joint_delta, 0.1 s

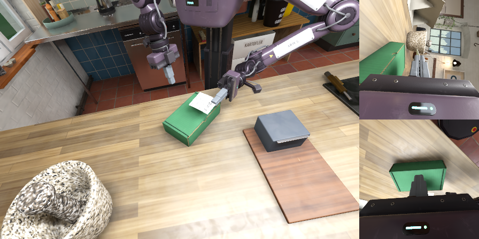R joints 107 20 -104 104 -65 9 97, 455 28 169, 10 22 -97, -98 20 -5, 0. L joints -13 65 -49 125 51 -7 -52, 462 216 130, 98 -21 -5, 6 1 100, 0. Torso joints 816. Base. Camera 874 376 566, -50 -41 -76, -51 85 -13

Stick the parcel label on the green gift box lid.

R488440500451486492542500 L504410472484514502420500 B500500500
